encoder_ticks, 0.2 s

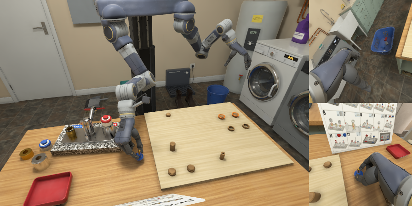R joints -30 36 62 87 -21 -61 27, 602 -307 44, 36 29 -89, 60 -80 -2, 6, tips 15 31 124, 16 58 126, 6 45 62, -10 42 56, -22 41 51. L joints 99 48 -67 128 37 -101 35, 348 424 169, 0 0 -100, -80 -60 0, 96, tips 15 12 123, 21 -106 124, 4 -106 125, -13 -107 122, -28 -104 102. Torso joints 562. Base. Camera 1005 -417 539, -76 34 -55, 42 91 -2
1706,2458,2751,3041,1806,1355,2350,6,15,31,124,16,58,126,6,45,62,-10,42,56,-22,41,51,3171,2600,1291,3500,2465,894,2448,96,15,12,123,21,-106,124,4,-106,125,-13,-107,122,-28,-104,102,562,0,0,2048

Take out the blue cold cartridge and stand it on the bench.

1695,2429,2790,3059,1909,1392,2329,0,17,48,119,19,43,120,6,45,63,-11,42,56,-21,41,51,3172,2599,1290,3500,2464,895,2448,96,15,12,123,21,-106,124,4,-106,125,-13,-107,122,-28,-104,102,562,0,0,2048
